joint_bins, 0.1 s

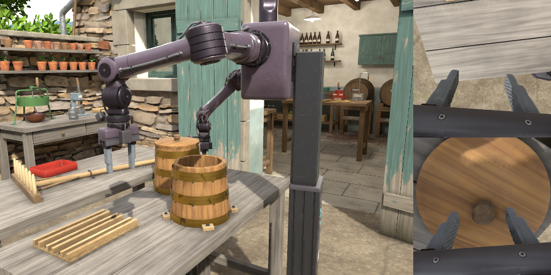R joints 62 38 -115 38 -45 16 -99, 506 -440 67, 0 0 -100, 37 -93 0, 64. L joints 97 90 -109 94 -78 -1 -109, 371 528 312, 0 0 -100, -38 -93 0, 64. Torso joints 920. Base. Camera -246 1355 594, 37 -91 -19, -93 -38 -1

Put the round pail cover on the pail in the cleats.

123 122 126 116 131 133 128 149 128 128 128 128 128 128 128 149 128 128 128 128
